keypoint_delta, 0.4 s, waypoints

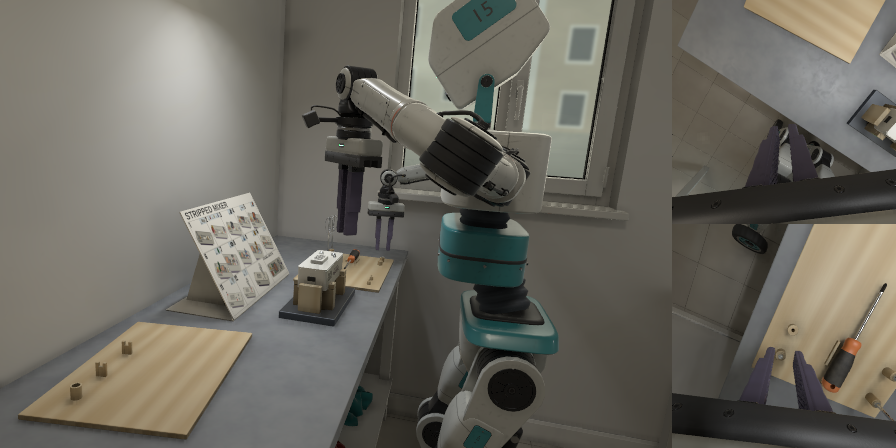R 200 416 1703, -1 100 -1, -100 -1 -4, 28. L 32 178 868, -1 100 0, -48 0 88, 15. Base. Camera 486, 1 20 98, 100 -6 0

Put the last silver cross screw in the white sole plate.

R504503512501500502501501503 L499500499503501500503500500 B500500500
